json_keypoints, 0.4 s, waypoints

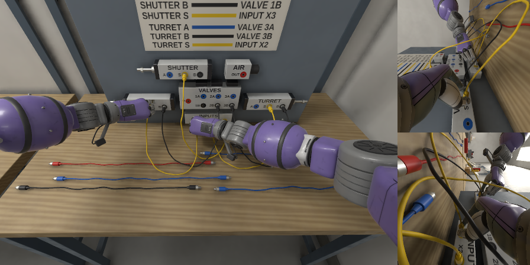R 685 6 52, 83 14 -54, -4 98 20, 0, tips 16 36 124, 16 58 126, 7 45 65, -10 42 57. L 686 181 122, 83 -12 -55, 1 98 -20, 1, tips 16 -35 124, 16 -57 126, 7 -45 65, -10 -42 57. Base. Head 0 45. Camera 163 0 527, 71 0 -70, 0 -100 0
{"right": {"points": [585.4, -10.9, 116.3, 685.3, -3.8, 49.5, 684.6, 16.1, 53.6], "thumb": [16.1, 35.9, 124.2], "index": [15.7, 57.8, 125.8], "middle": [6.8, 44.7, 64.9], "ring": [-10.3, 42.2, 57.3]}, "left": {"points": [586.2, 196.3, 187.5, 685.7, 191.9, 119.8, 685.4, 171.0, 124.0], "thumb": [15.5, -34.7, 124.4], "index": [16.3, -57.3, 125.9], "middle": [6.8, -44.8, 64.6], "ring": [-10.0, -42.3, 57.4]}, "base": [0.0, 0.0, 0.000], "head": [0.000, 0.780]}

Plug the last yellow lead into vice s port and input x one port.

{"right": {"points": [592.9, -11.8, 116.2, 692.9, -4.6, 49.4, 692.2, 15.0, 53.5], "thumb": [18.1, 65.9, 110.2], "index": [21.7, 26.8, 109.8], "middle": [6.8, 44.7, 62.9], "ring": [-10.3, 43.2, 56.2]}, "left": {"points": [593.8, 196.8, 186.8, 693.4, 191.9, 119.2, 693.1, 172.3, 123.2], "thumb": [18.5, -61.4, 113.3], "index": [21.1, -31.4, 114.0], "middle": [6.8, -44.8, 63.4], "ring": [-10.0, -43.3, 56.6]}, "base": [-0.1, 0.0, 0.000]}
